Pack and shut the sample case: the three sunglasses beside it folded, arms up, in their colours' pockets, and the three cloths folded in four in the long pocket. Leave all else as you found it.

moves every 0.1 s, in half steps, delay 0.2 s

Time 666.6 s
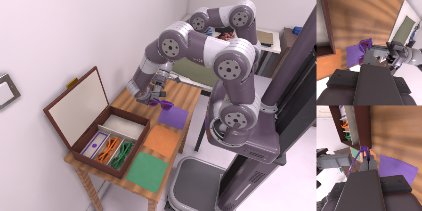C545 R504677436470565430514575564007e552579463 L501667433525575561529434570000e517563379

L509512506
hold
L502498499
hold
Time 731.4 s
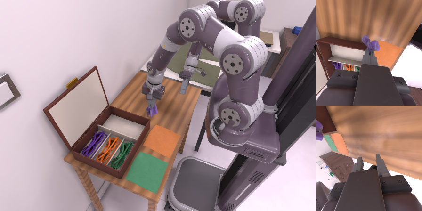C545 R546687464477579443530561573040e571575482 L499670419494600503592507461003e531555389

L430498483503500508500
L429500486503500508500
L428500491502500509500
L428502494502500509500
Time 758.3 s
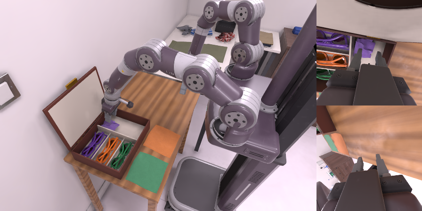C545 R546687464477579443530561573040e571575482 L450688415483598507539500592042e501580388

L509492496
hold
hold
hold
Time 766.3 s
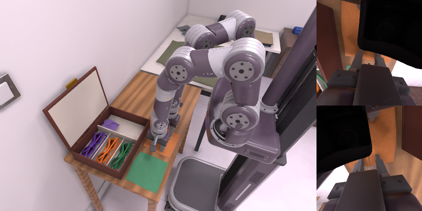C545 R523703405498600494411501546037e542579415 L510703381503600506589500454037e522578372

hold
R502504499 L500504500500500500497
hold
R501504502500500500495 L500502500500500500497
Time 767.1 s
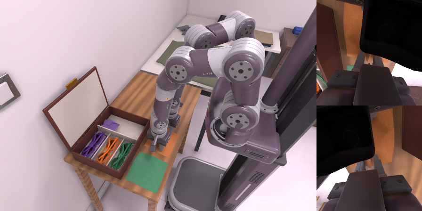C545 R523703405498600494411501546028e542579415 L510703382503600506589500454028e522578372

hold
R501504502500500500497
L502502499
R503502500
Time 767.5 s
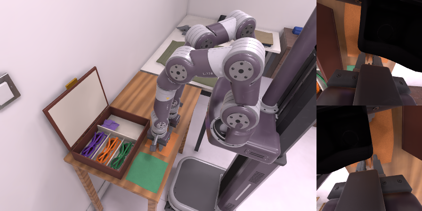C545 R523703404498600494411501546021e542579416 L510703382503600506589500454024e522578372

hold
L503504500
R501504502
R501504502500500500503
L501502502
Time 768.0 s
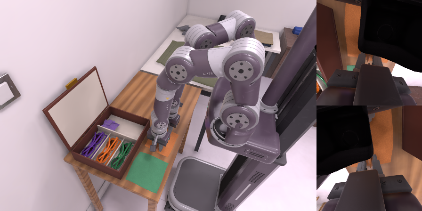C545 R523703405498600494411501546021e542579415 L510703381503600506589500454024e522578372

R503504500500500500497
hold
L503504500
hold
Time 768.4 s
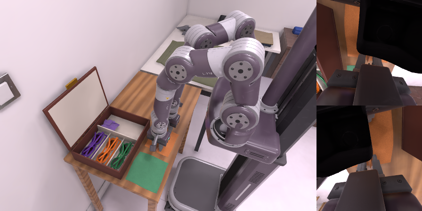C545 R523703404498600494411501546021e542579415 L510703382503600506589500454024e522578372

hold
L502502499
R503502500498500501503
hold
R503504500500500500497 L501504502
hold
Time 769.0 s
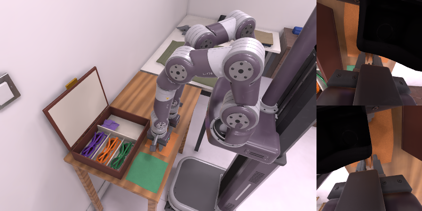C545 R523703405497600494411501546024e542579415 L510703381503600506589500454024e522578372

hold
L503502500
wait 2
R503502500501500502503
hold
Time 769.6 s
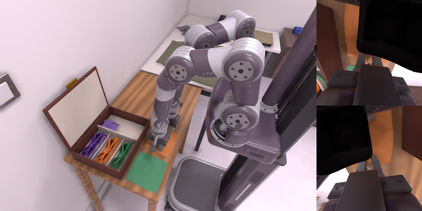C545 R523703405498600494411501546021e542579415 L510703382503600506589500454024e522578372

hold
R503504500 L503504500
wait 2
L501502502
hold
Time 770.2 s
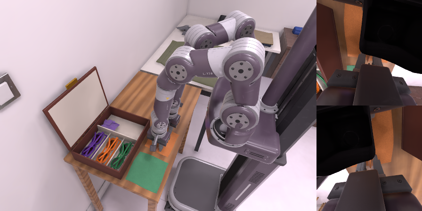C545 R523703405497600495411500546024e542579415 L510703381503600506589500454024e522578372

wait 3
L502504499
hold
L503502500
hold
R503502500
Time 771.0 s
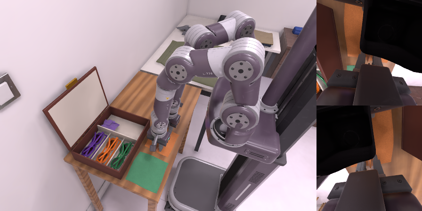C545 R523703405497600494411500546024e542579415 L510703382503600506589500454024e522578372

hold
R503504500
hold
hold
L502504499
hold
hold
L503502500
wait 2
R503502500500500500495 L502504499500500500495
hold
R502504499 L503502500
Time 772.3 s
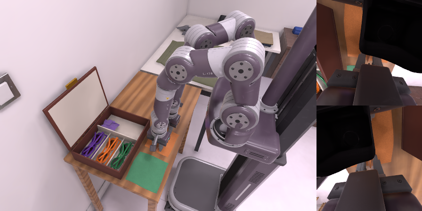C545 R523703405497600495411500546024e542579415 L510703382503600506589500454024e522578372

hold
R501504502498500501495 L500502500500500500496
hold
L501504502500498500497
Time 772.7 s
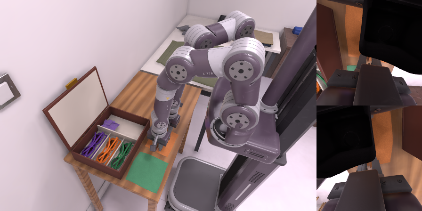C545 R523703404497600495411500546014e542579415 L510703381503600506589500454015e522578372

hold
R501502502500500500496 L502502499502500499497
hold
R502504499 L503504500500500500500
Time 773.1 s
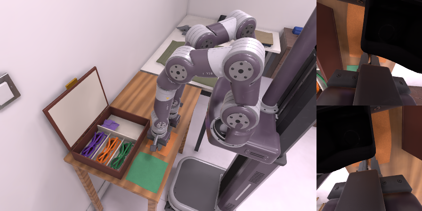C545 R523703404497600494411500546010e542579416 L510703382503600506589500454008e522578372

R503504500500500500497
R503504500500500500495
R501504502500500500503
L503502500500500500505
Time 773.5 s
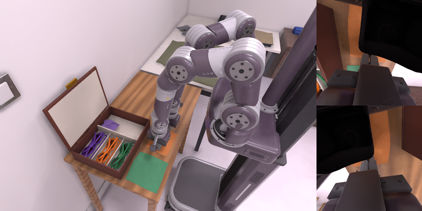C545 R523703404497600494411500546005e542579415 L510703382503600506589500454008e522578372

hold
R503502500500500500497 L500502500502500499496
L500504500
R501504502 L503504500500500500497
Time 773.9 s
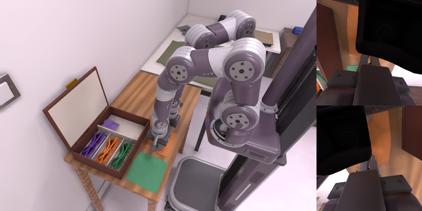C545 R523703404497600494411500546009e542579415 L510703382503600506589500454013e522578372

hold
L502502499499500498505
hold
R501504502500500500490 L501504502500498500495
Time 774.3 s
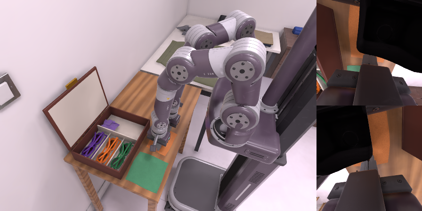C545 R523703404497600494411500546006e542579415 L510703382503600506589501454002e523578372

hold
L502504499
R503502500
hold
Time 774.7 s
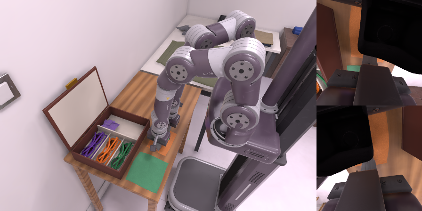C545 R523703404497600494411500546002e542579415 L510703382503600506589500454002e522578372

L502502499
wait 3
R503496500 L502496499
R503488500 L503488498
R504478499 L505476496500500500500
R507470500 L508466497
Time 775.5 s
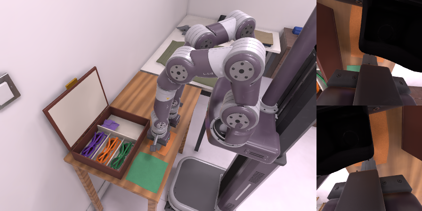C545 R523703404497600494411500546002e542579415 L510703382503600506589500454002e522578372

R512466499 L512464496
R513468498 L515466496
R513470498500498503500 L516468495499498498500
R516470498 L518470494
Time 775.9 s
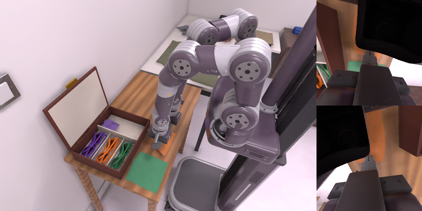C545 R524697404497600494411500546002e544574415 L511697381503600506589500454002e524572371

R520472497500496500500 L524474492500496500500
R524474495 L527476492
R528478494502496499500 L530478490500496500500
R528480494 L530482490
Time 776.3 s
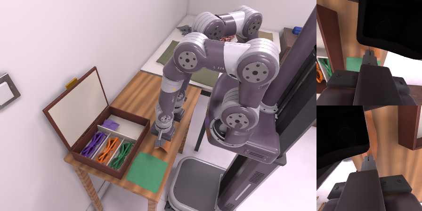C545 R526691403496600493410499545002e547568415 L515691380503600506590500456002e528566369

R530488490500496500500 L532490489500496500500
R532494489499496498500 L533496488500496500500
R532500489499494498500 L535502486499496498500
R532504489500494500500 L535504486499494498500e515502496
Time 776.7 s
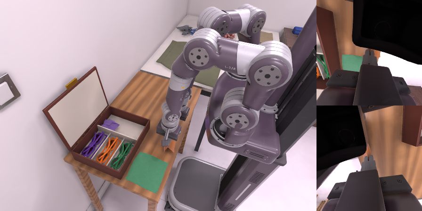C545 R532688402496600494409499542002e551564414 L521687378503600507591500458002e534562367

R526506491500496500500 L527506490e510504497
R518506494e506504495 L518506491498498501500e510504497
R509504498500498500500 L509504496e506504498
L504500499
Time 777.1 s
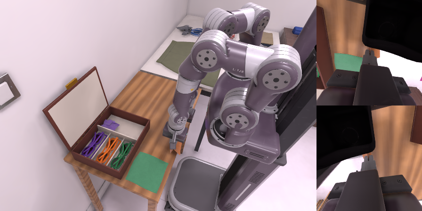C545 R538688399497600494408500539002e555564412 L527688375503600507592500461002e538563365

hold
hold
R503498500
hold
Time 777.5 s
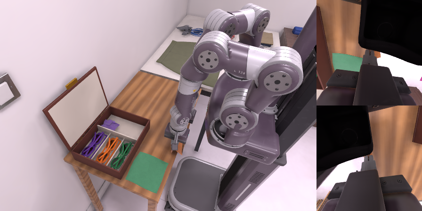C545 R539689399497600493408500538002e555564412 L528689375503600506592500461002e539563365

hold
R501500502
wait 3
R503502500 L504502499500498500500
R504506499499500498500 L506506498
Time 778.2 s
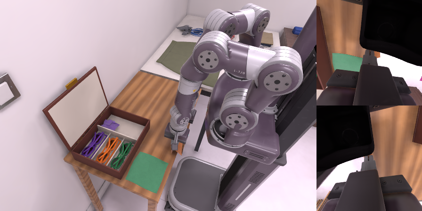C545 R539689399497600494408500538002e555564412 L528689375503600506592500461002e539563365

R502510499499500496500 L504510499499498498500
R498508501497500492500 L500510500498500494500
R494506505496500491500 L492506503496500491500
R488504507496500491500 L488502507496500491500
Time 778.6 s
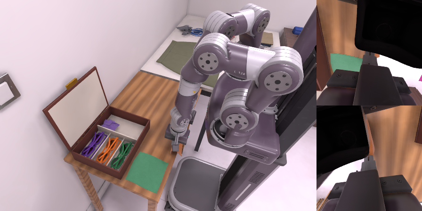C545 R539690399499600493408502539002e555566412 L529690374504600506593499462002e539564365

R484502509497500492500 L486502508497500492500
R484500509497500492500 L485502506497500492500
R486500508496500491500 L485500506496500491500
R487502510497500490500 L486502508496500491500
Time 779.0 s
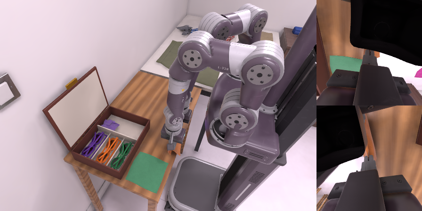C545 R536691400505599490408509539002e553568415 L526691376511599504592491462002e530565369

R487504510496500488500e489506508 L486504508494500489500e440506527
R488506507496500488500 L488506507494500489500
R488508507494500489500 L486506505494500489500
R490510507494500489500 L488508507494498489500
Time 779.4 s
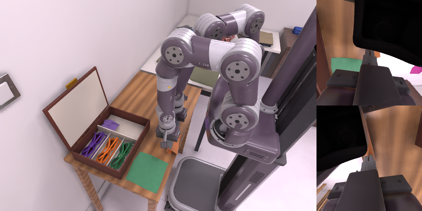C545 R533692401513598487409517538002e549570418 L523692377519598500591483462002e518566374

R490508507494500489500 L489508506496498488500
R490508507495500486500 L491510504495500486500
R490508507495500486500 L491510504495500486500
R492510506495500486500 L491510504493500488500
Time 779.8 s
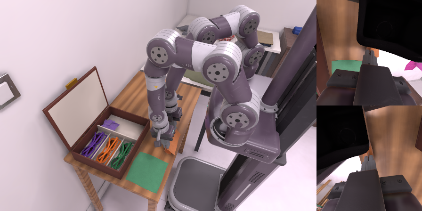C545 R530694402521596483411526537002e545575420 L520694378527596497589474464002e509569378

R492512506495500486500 L491510504493500488500
R492512506495500486500 L491510504493500488500
R495512506495500486500 L492512503495500486500
R495512506493500488500 L494512502495500486500
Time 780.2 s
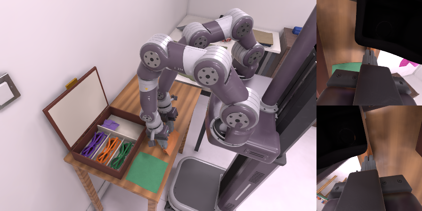C545 R528696403531593479414537536002e540580423 L518696379536593493586464465002e504573380

R494514505494500489500 L494514502494500489500
R496514505497500490500 L494514502494502492500
R498512504498500491500 L497512502495502494500
R500508503 L498508501498500494500
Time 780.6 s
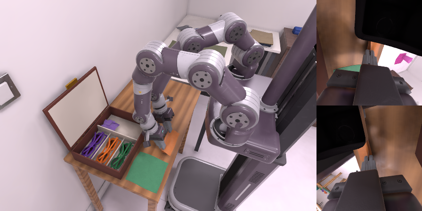C545 R526699404539589476418546534002e536587425 L516699380545589490583455466002e501579381

R500504503499500498500
hold
R504498502 L503498500
hold
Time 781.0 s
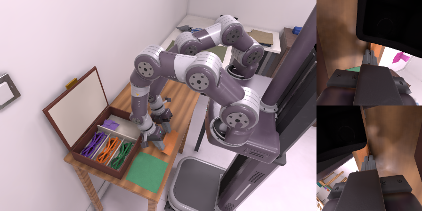C545 R525701404542587474420549534002e534591426 L515701380548587489581451467002e499583381

R504498502500498500510 L503498500498502501510
R501498502502498503505 L498496501501502504505
R497496502505500506500 L498496504503502508509
R495494504506500511508 L496496505504502512500
R495496504505500514513 L495496506505502514513
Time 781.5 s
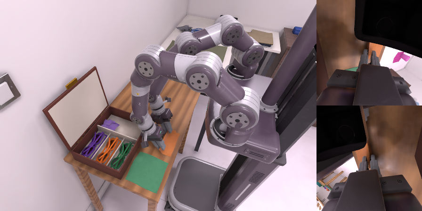C545 R525701404542587475419548533006e535591426 L515701380547588488581452466007e500582382

R494496505506498515500 L492498506506502515500
R494498505508500517505 L494500505506500515505
R491498504508500517500 L492500506506500515500
R492500503506500515503 L494498505506500515503
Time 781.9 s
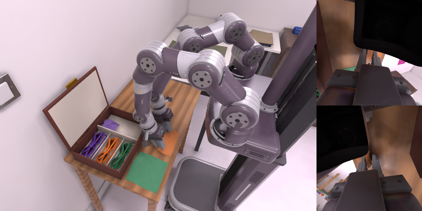C545 R524701405534592479415540535019e536587425 L514701381538592491585461464019e501579382

R490500503506500515500 L491498504508500517500
R491500504508500517503 L491500504506500515500
R491500504508500517500 L491500504506500515500
R491500504506500515500 L492500506506500515505
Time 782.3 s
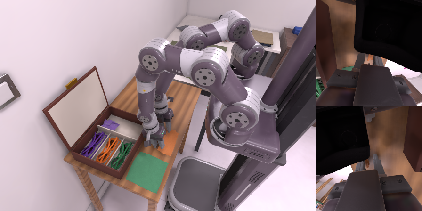C545 R522701406523596483411528537027e538584423 L512701382528596496588473462027e503577381

R494502505506500515500 L491500504508500517500
R492502506508500517503 L491502504508500517500
R491500504508500517500 L491500504506500515500
R490500503505498516500 L492500503506500515500
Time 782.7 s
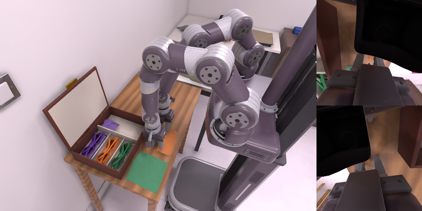C545 R520701407512599488409516538030e540582422 L509701383517599500591484461032e506575380

R492500503504498512500 L492500503505500514500
R495500504504500509500 L495500504503500510503
L500500503
hold
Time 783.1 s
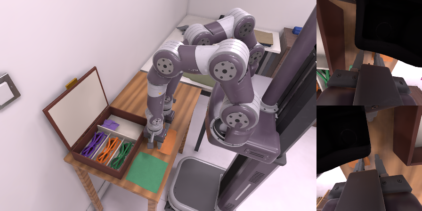C545 R517702408502600492407504538033e542581420 L507702384506600505592496461032e514576376

hold
hold
hold
hold
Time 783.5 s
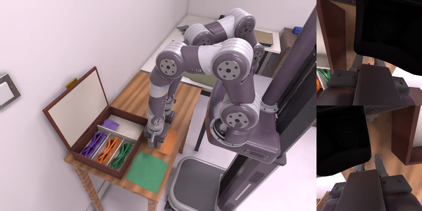C545 R517702408499600494408502538033e542580420 L507702384504600505592498461035e516576376

R503492500498500501503 L502492499
R504486502500500503504 L502484499501500502503
R505476504 L502474496501500502503
R507470502 L504468495
R507466502 L502466493501498502500
R506468501500500503503 L504468495
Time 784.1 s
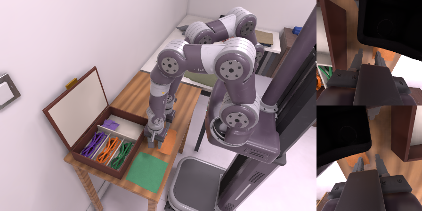C545 R517700408498600493408501538037e543578420 L507699384504600506592499461038e517574375

R506474501 L504474495
R506480501 L505480496500500500503
hold
R501496502
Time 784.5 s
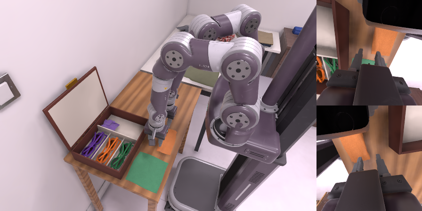C545 R518693409497600493408500538040e546572421 L507693382503600506592500461038e518568373

hold
hold
R503498500
hold
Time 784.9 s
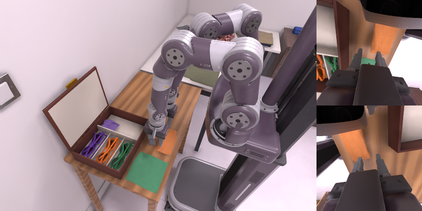C545 R518692409497600493408500538040e546571421 L507692382503600506592500462041e519566373

R502498499 L500498497
R496496485 L495496486
R490494470500502500500 L491494472
R483492450 L484494452
R479494436 L479494438501502502500
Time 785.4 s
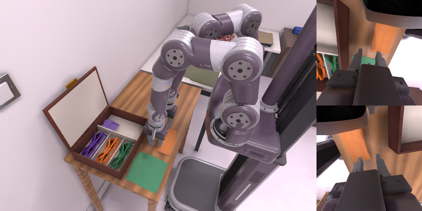C545 R517692406497600493408500539040e546571419 L506691379503600507592500462041e518566370

R476494428 L476494431
R476494425500502500503e499508478 L477496430e474496449
R478496427e498520461 L478498431e473498450
R476498428e496524461 L480500430
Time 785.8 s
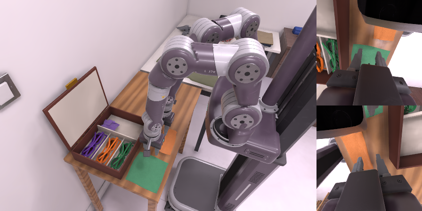C545 R513691391497600494408500539043e545573411 L501691366503600508592501461041e515565359

R477504430498502501500e494528459 L480504430498502501500
R479510428 L481510432
R481520432498502501500 L484520435497502500500
R482526436 L483528440
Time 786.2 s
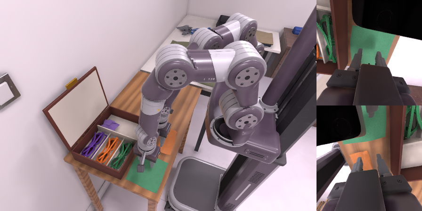C545 R508691378497600494409500541043e545577405 L497691353502600508592501460041e513566351

R487526450 L487528452
R491520464 L492520466498502501500
R497510482 L498510481
R501502494
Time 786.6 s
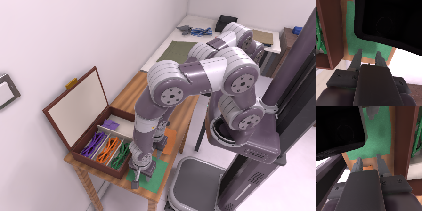C545 R505697366498600494409500541043e544587397 L494697342503600507591500459041e509571341

hold
hold
R501508502 L501506502
R502516499 L502514499
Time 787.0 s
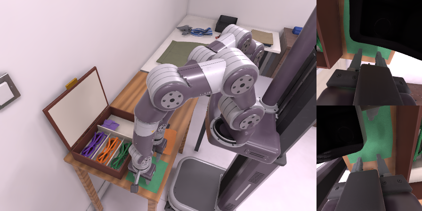C545 R504698364497600494409500541043e544589396 L493698340503600507591500459041e508573339

R500520497 L502518499498498501500
R500516497 L503518500
R502510499
hold
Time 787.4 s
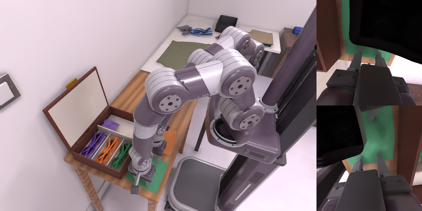C545 R504701364497600494409500541043e543592395 L493701340503600506591500459041e508575339

L503498500
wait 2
R503500500 L501500502
R503502500 L501502502
R501504502 L503502500
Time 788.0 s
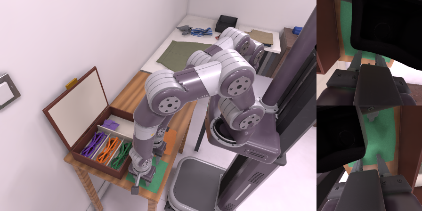C545 R504702363497600494409500541043e543593395 L493702340502600506591500460041e507577339

R501504502 L503502500
R503504500 L503502500
R503504500 L501504502
R503506500501500502497 L501504502
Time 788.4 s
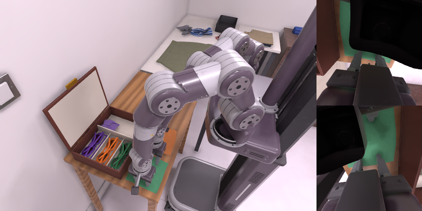C545 R504703363497600494409500541043e543594395 L493703340502600506591500460041e507577339

L501504502
hold
R501506502500500500497 L501504502502500499496
R501504502
